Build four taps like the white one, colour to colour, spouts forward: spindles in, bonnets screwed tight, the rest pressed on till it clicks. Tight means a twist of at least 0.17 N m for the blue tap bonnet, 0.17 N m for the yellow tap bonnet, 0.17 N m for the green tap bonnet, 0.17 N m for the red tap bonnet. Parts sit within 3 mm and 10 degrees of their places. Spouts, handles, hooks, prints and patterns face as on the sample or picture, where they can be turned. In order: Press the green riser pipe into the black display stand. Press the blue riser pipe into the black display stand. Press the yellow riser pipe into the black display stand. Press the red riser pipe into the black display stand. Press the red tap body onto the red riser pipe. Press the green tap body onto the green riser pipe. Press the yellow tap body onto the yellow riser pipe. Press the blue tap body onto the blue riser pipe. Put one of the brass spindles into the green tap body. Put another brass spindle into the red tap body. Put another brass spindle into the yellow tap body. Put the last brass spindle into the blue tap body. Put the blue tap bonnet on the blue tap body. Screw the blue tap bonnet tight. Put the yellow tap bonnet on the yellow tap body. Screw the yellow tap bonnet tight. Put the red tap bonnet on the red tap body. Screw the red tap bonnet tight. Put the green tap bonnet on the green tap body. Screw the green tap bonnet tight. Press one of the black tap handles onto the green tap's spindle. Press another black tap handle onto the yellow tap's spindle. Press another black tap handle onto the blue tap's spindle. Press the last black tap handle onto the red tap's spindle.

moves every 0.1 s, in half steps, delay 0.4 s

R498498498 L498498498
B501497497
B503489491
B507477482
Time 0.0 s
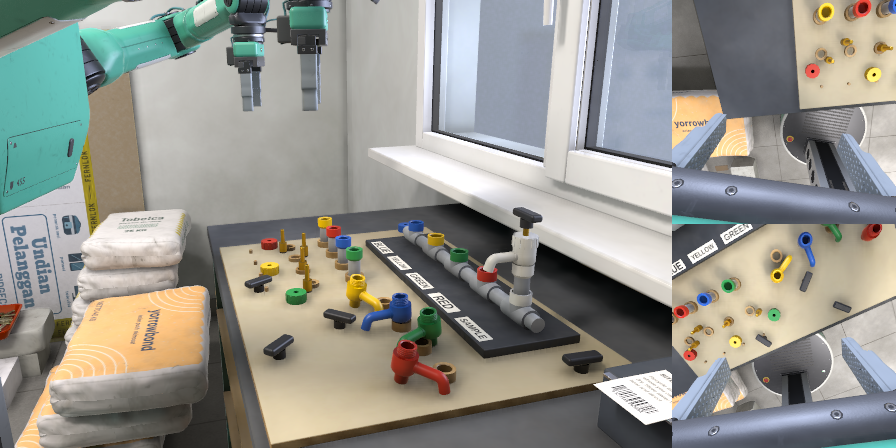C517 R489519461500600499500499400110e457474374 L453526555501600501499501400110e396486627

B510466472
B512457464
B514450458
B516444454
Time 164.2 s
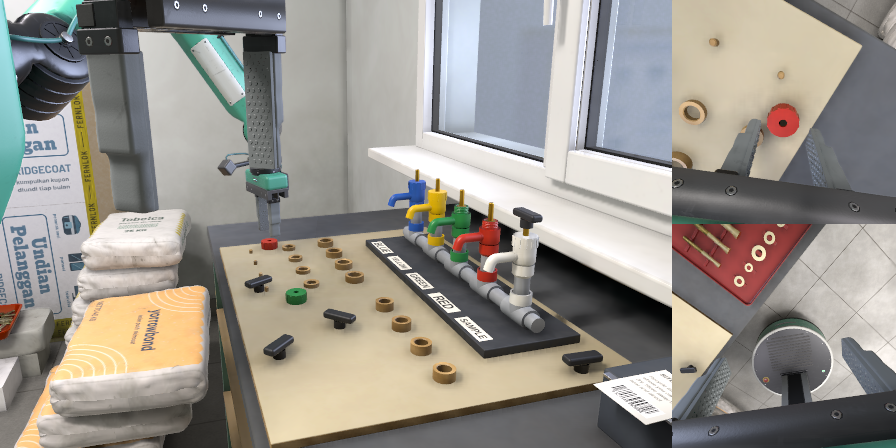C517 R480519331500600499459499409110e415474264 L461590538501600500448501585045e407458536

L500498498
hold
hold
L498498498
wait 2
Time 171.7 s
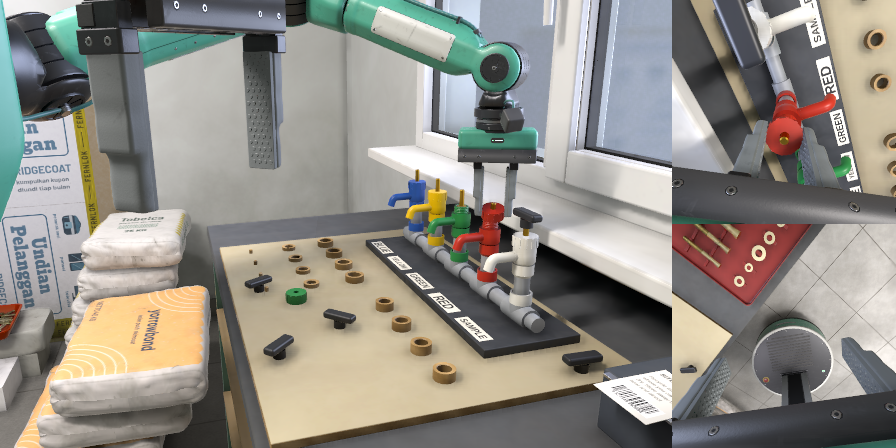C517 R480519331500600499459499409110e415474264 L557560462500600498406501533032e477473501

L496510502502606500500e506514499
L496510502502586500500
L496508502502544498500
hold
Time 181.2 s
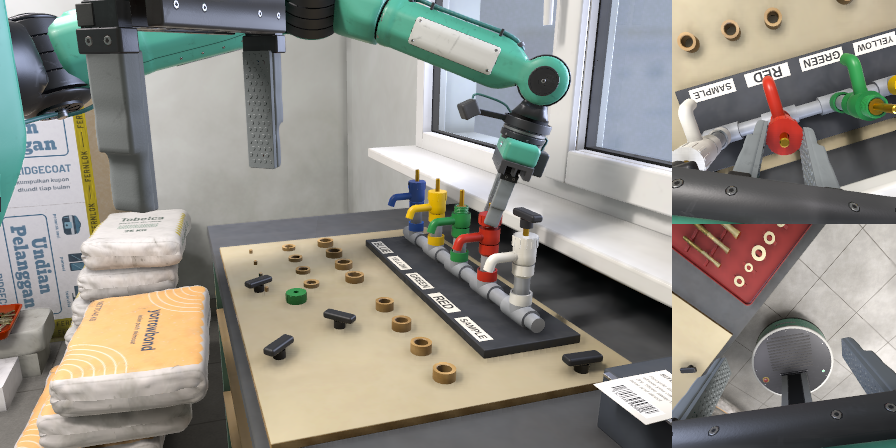C517 R480519331500600499459499409110e415474264 L556563462471596505518500598033e487478486

L498494500500418476500
L498494500504410474500
L498496500510408477500e478470520
L498496498512408479500
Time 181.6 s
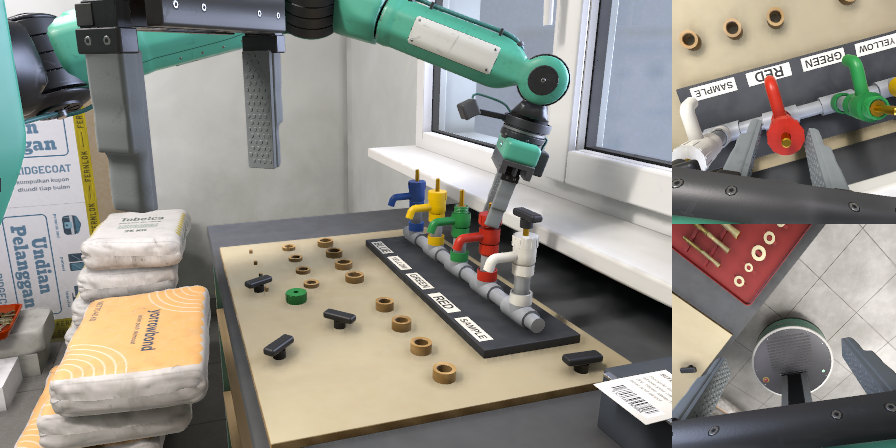C517 R480519331500600499459499409110e415474264 L556563462473596504512499599043e486478487

L498496498512404483500
L498496500507396493500e502470476
L498496500502388498500
L498498500500384500500
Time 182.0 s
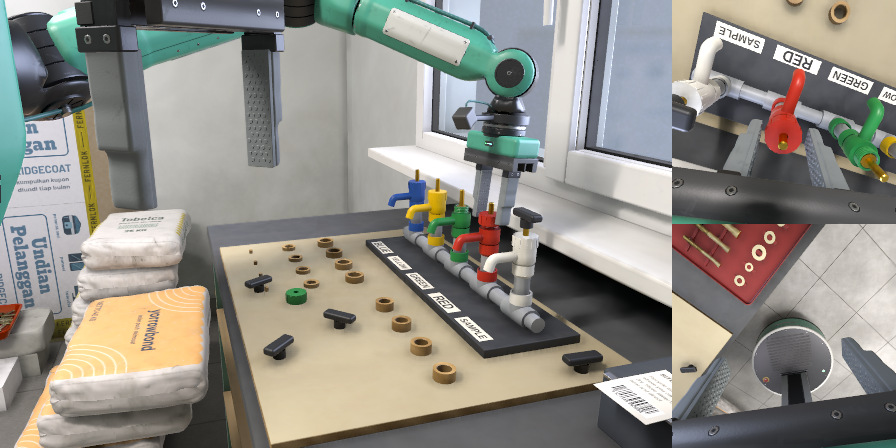C517 R480518331500600499459499409110e415474264 L556563462492600496449499586043e480472496

L496496500500384500500e509480467
L496496500500384500500
L496496498500386500500e508494481
L498496500498386500500e504506496
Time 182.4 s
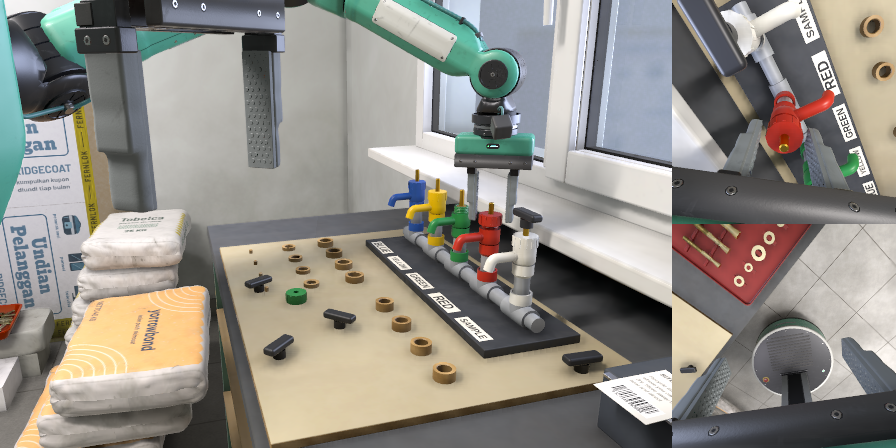C517 R480519331500600499459499409110e415474264 L556563462500600500403501524043e478465494

L498498500498384500500e504508498
L496498500500384500500e504506496
L496496498500384500500e504506498
L496496498500384498500
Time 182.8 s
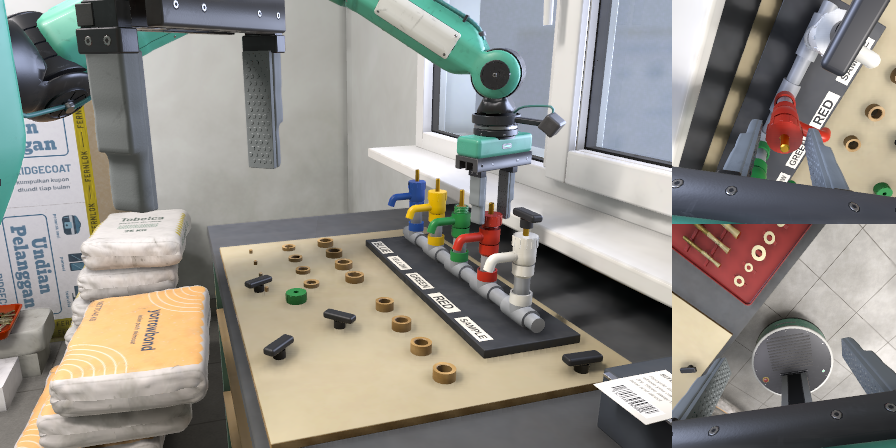C517 R480519331500600499459499409110e415474264 L556563462500600500420500440043e479461489

L498498500500386498500e505502492
L498496500498386500500e504512502
L496498502498384500500e504510500
L496498500500384498500e505504494
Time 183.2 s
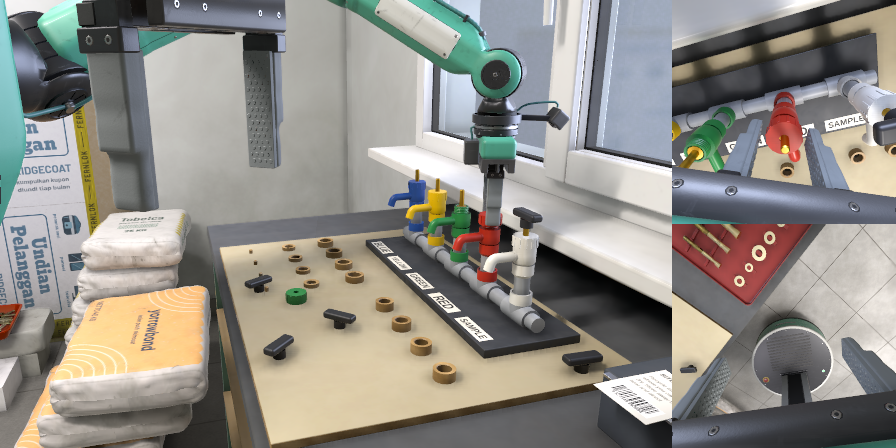C517 R480519331500600499459499409110e415474264 L556563462500600500496500400043e479461489

L496496498500384498500e505502494
L498496498498384500500e505504494
L498496500498384500500e505504494
L496498500500384500500e505504494
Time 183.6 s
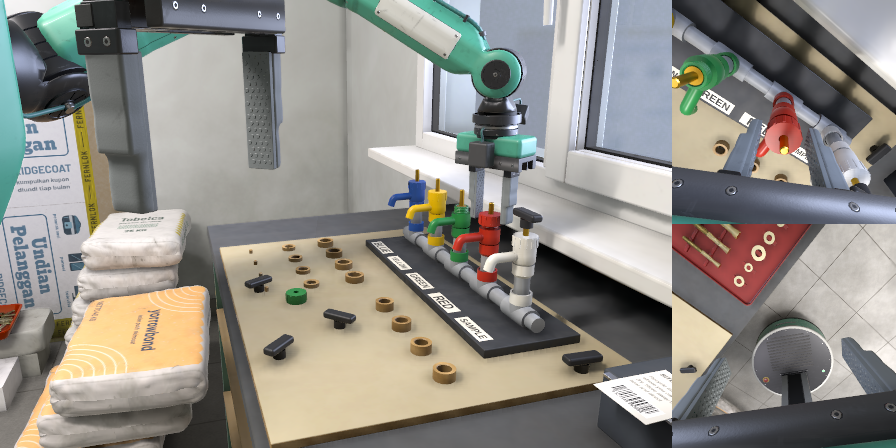C517 R480519331500600499459499409110e415474264 L556563462500600500574500433043e479461489

L496496498500408498486e504504496
L496496498500454498500
hold
hold
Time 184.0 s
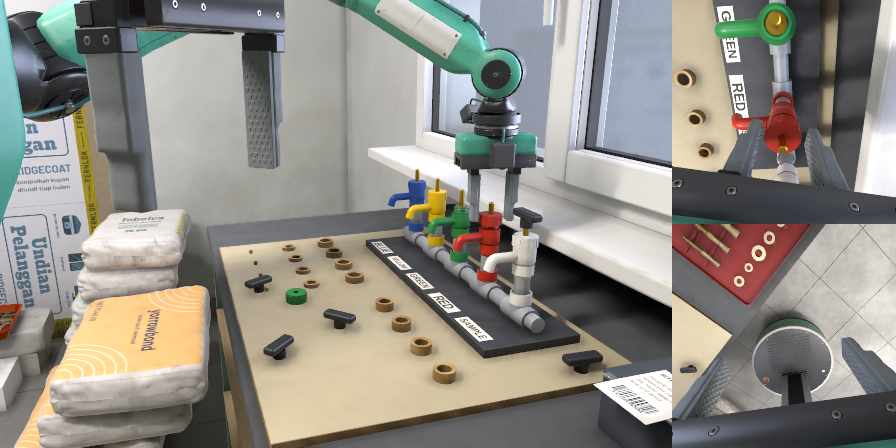C517 R480519331500600499459499409110e415474264 L556563462500600500599500516043e479461489

L498498500500522500500
L498498500500568500500
L498498500500604500500
L496498500500616502500
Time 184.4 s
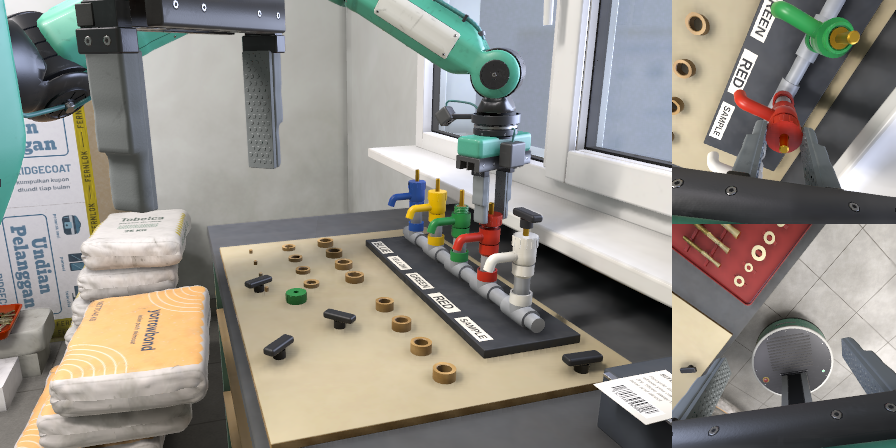C517 R480519331500600499459499409110e415474264 L556563462500600500583500555033e479461489

L496498500502616502500
L498498500502616500500
L496500500500618500500
L496500500500618502500
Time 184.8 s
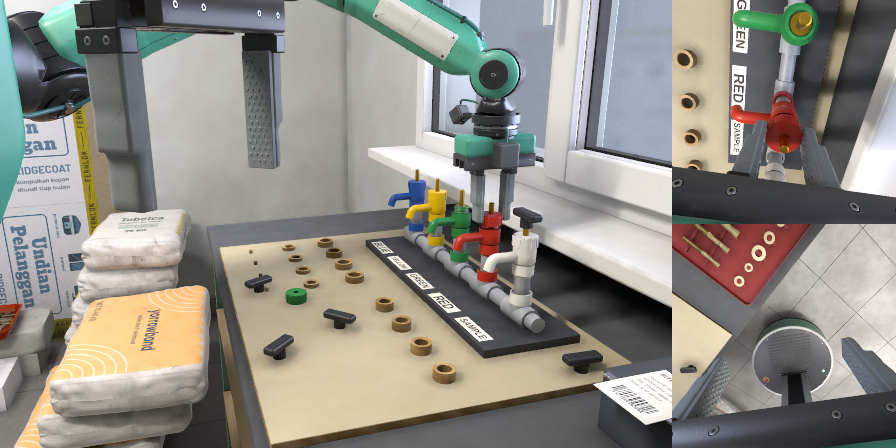C517 R480519331500600499459499409110e415474264 L556563462501600500599500512033e478464493

L498500500502616502500
L498500500502616500500
L498500500502616500500
L496500500502616500500
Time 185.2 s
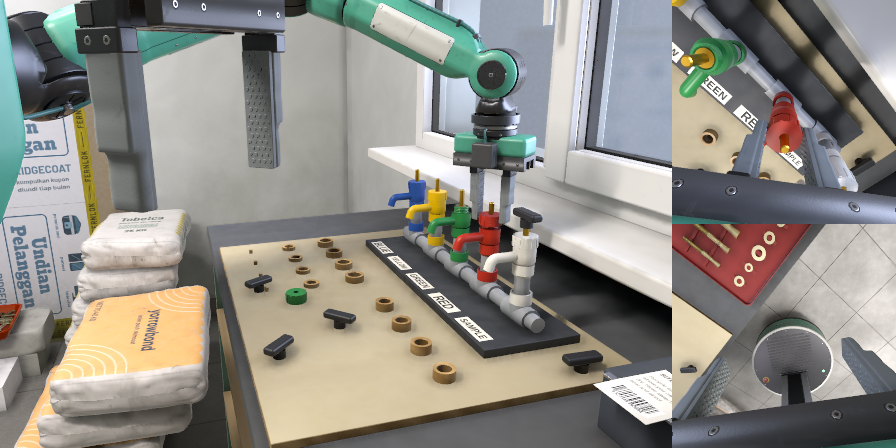C517 R480519331500600499459499409110e415474264 L556563462501600500572499430033e477470498

L496500500502618500500e506510497
L498500500502618500500e507496487
L498500500502616500500
L498500498502616498500e505496490
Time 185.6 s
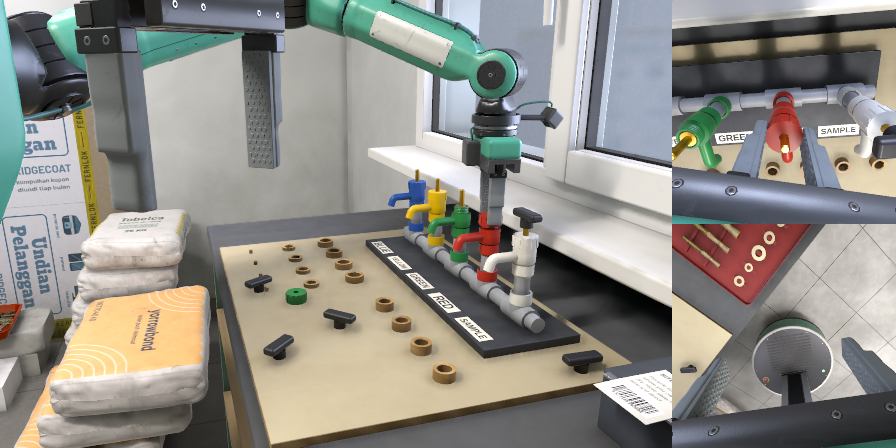C517 R480519331500600499459499409110e415474264 L556563462500600499491499400033e477474501

L498500500500618498500
L498500500500618500500e504506496
L498500498502616498500e505498490
L496500498502616498500e505496490
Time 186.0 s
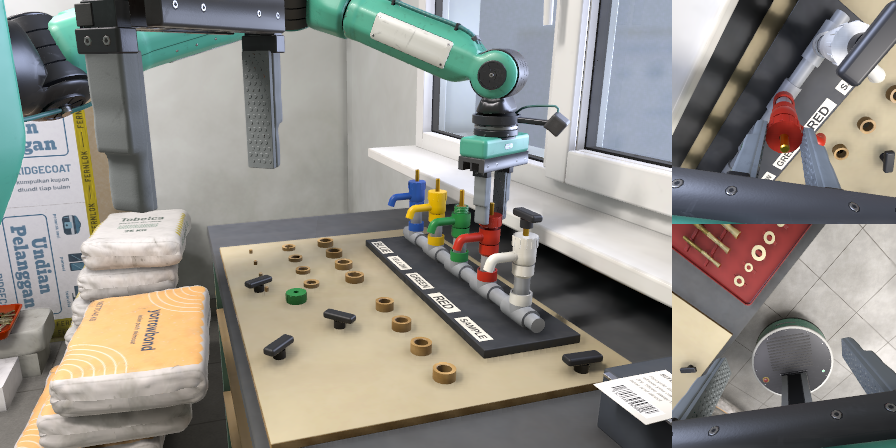C517 R480519331500600499459499409110e415474264 L556563462500600500417499445033e477475501

L496500498500618500500
L496500498500618500500e505500494
L496500500500616500500
L496500500500616500500
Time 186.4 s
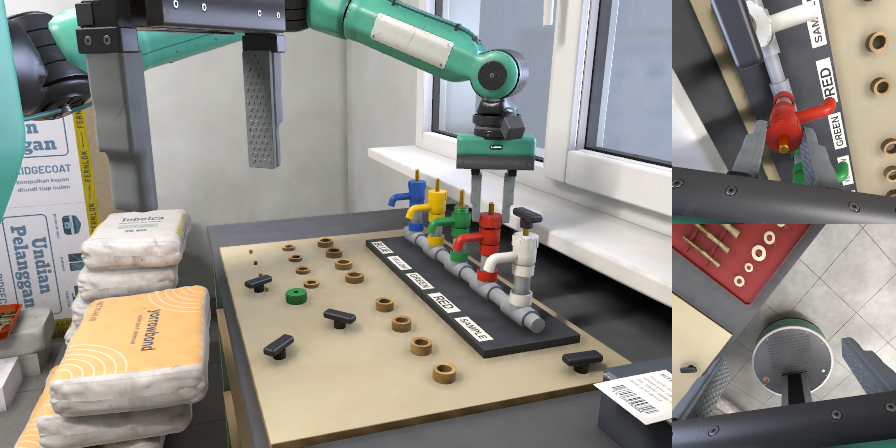C517 R480519331500600499459499409110e415474264 L556563462500600500405500530033e477475501

L496500500500594500500
L496500500500548500500
L496500498500514500500
hold
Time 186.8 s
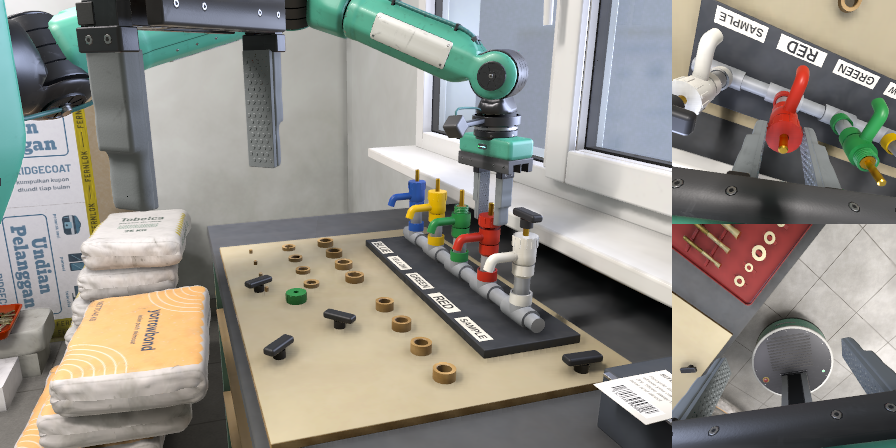C517 R480518331500600499459499409110e415474264 L556563462500600500464500593033e477475501

hold
L498498500
hold
hold
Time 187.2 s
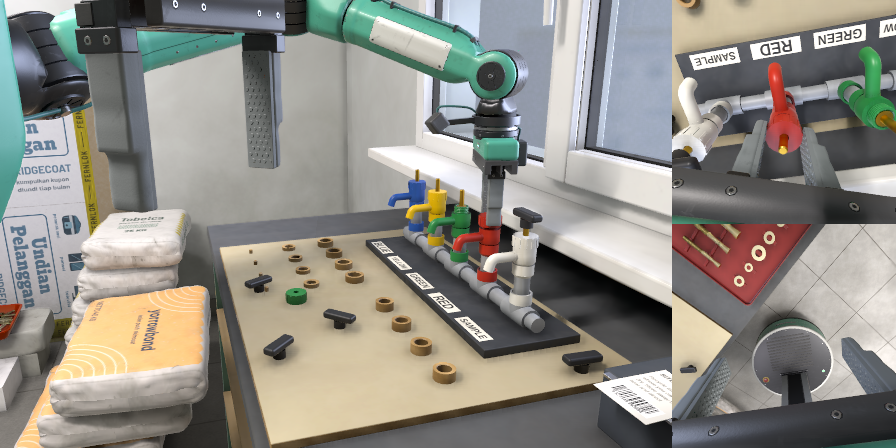C517 R480519331500600499459499409110e415474264 L556563462500600500507500600033e477477503

hold
L498498500500500500500
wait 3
L496498500500500500510
hold
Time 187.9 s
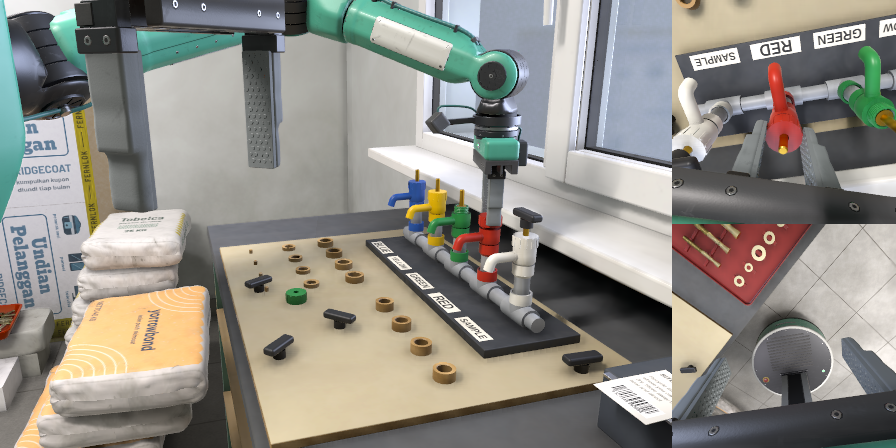C517 R480519331500600499459499409110e415474264 L556563462500600500507500600033e477477502

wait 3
L498496498
L498496498500492498500
L496498498500450498500
L496498500500406500500
L496496500500386500500
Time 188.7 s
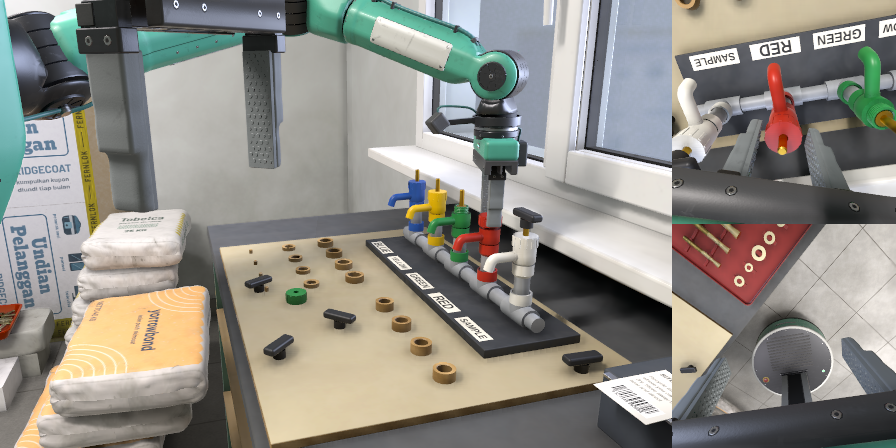C517 R480519331500600499459499409110e415474264 L556563462500600500507500600043e477477502

L496496498500382500500
L496498498500384500500
L498496500500384498500
L498496500500384498500
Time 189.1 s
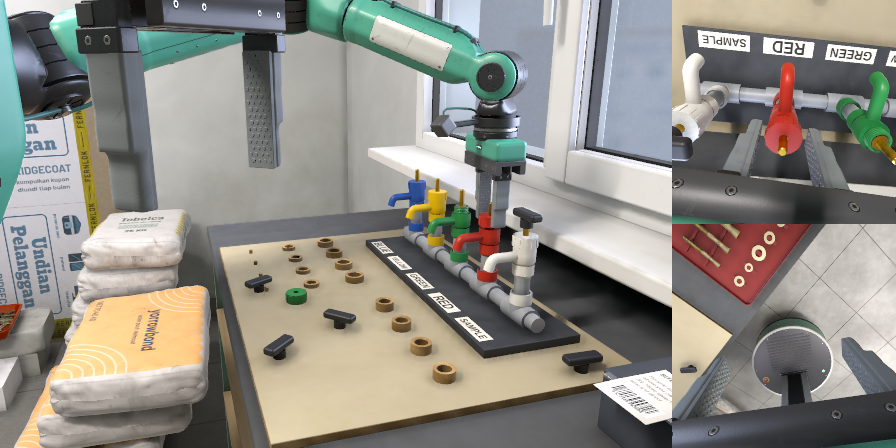C517 R480519331500600499459499409110e415474264 L556563462500600500470500595043e477475502

L496496500500382500500e508482477
L498496500500382500500
L498496498500384500500
L496498500498384498500e509480473
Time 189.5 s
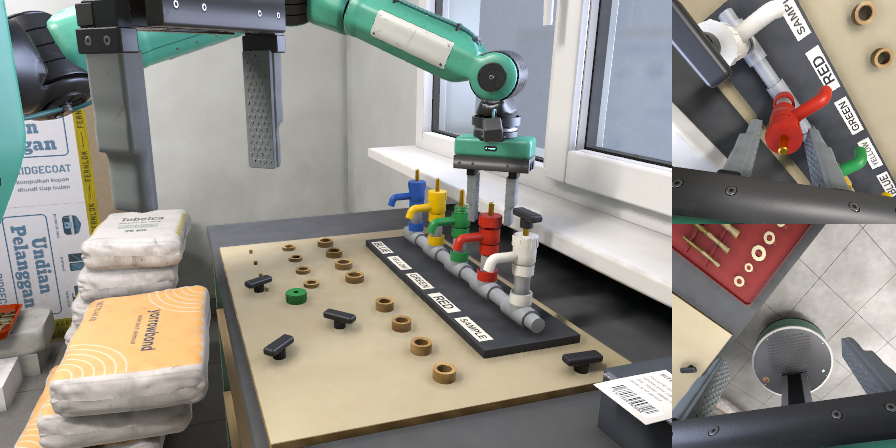C517 R480519331500600499459499409110e415474264 L556563462500600500407500537043e477472500

L498496500498384498500
L498494500500384500500
L498496500500384500500e509478465
L496496498500384498500e509484471
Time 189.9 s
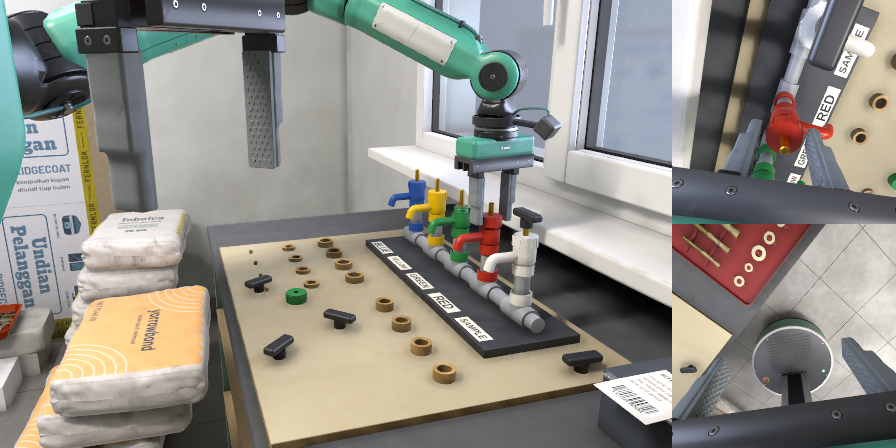C517 R480519331500600499459499409110e415474264 L556563462500600500413500450043e478468496

L496496498498384500500e506494484
L496498500498382500500e505504494
L498498502500382500500e504508498
L496498500500384500500e504506496
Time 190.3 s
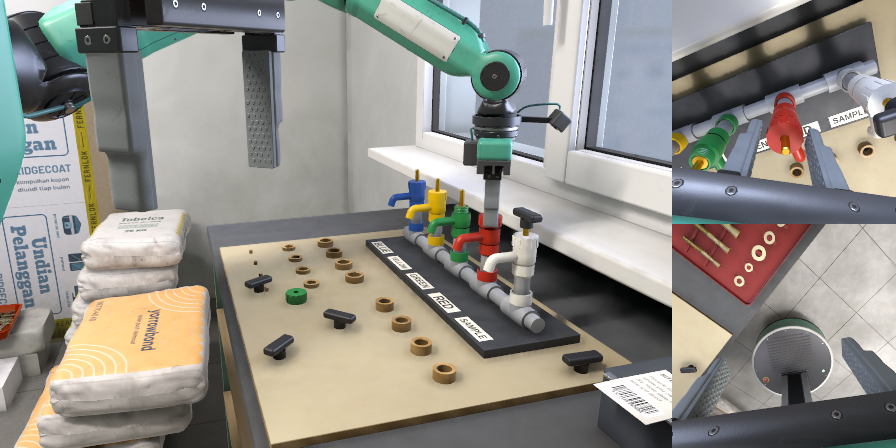C517 R480518331500600499459499409110e415474264 L556563462500600500484500401043e479462490

L496496498498384498500e504504496
L496496498498384498500e505504494
L496498500500384500500e505504492
L498496500500382500500e507506495
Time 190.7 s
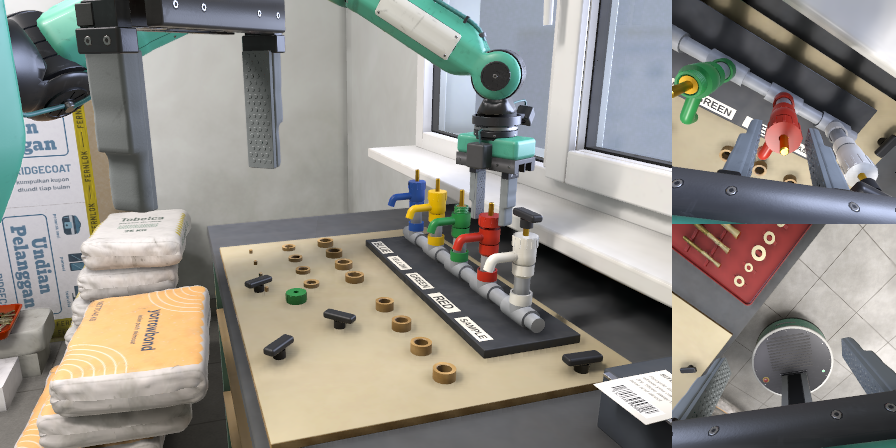C517 R480519331500600499459499409110e415474264 L556563462500600500567500426043e479461489

L498496500498390498486
L498498500500434498500
L498496500500478500500
L498498500500496500500
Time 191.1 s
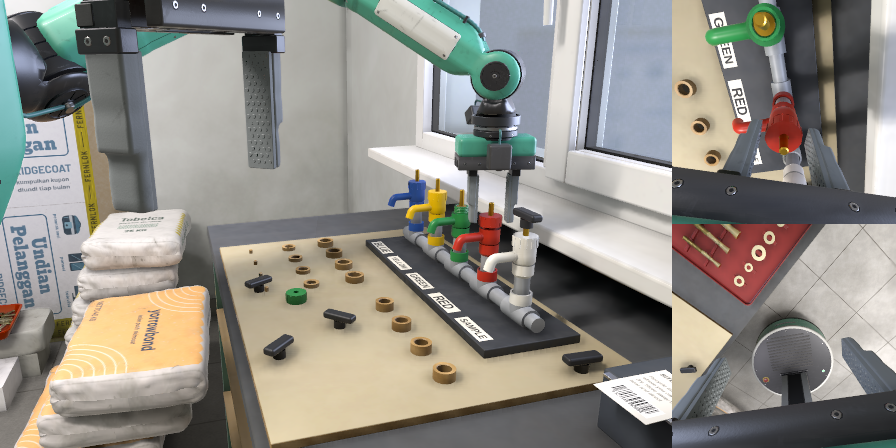C517 R480519331500600499459499409110e415474264 L556563462500600500600500506043e479461489

L498498500500508500495
L498498500500550500500
L498498500502594500500
L498498500502614500500
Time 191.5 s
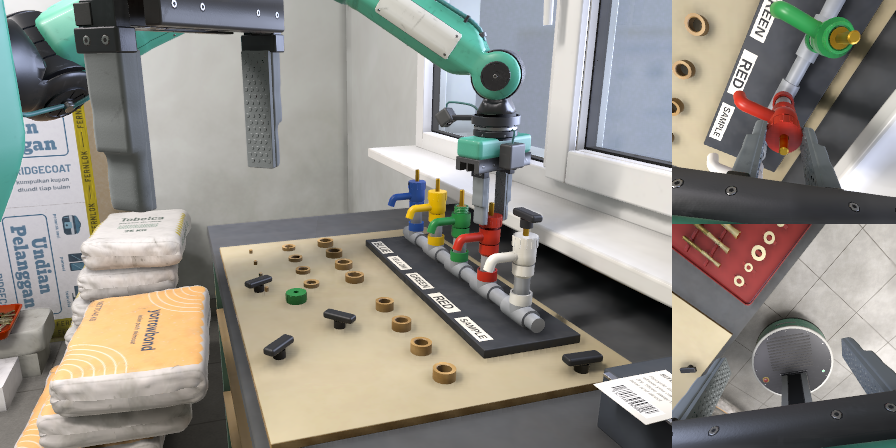C517 R480519331500600499459499409110e415474264 L556563462500600500583500555033e479460487

L498498500500618500500
L496498500500618500500
L496500500500616500500
L496500500502616502500
